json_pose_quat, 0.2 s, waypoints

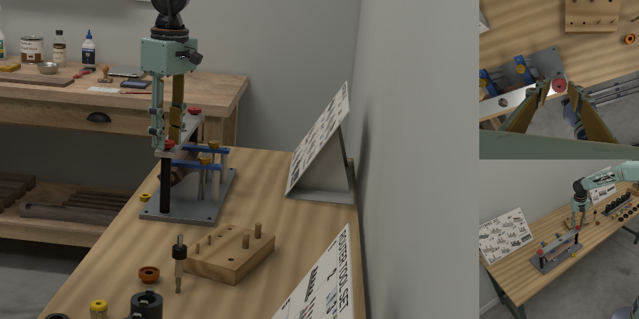R 707 -235 1063, 0 0 -100, -77 -64 0, 49. Camera 386 -1909 1558, 28 91 -30, 96 -27 6
{"arm": {"position": [0.707, -0.235, 1.063], "rotation": [0.000, 0.905, -0.425, 0.002], "gripper": 0.049}}

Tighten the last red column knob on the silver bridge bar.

{"arm": {"rotation": [0.000, 0.964, -0.266, 0.002]}}
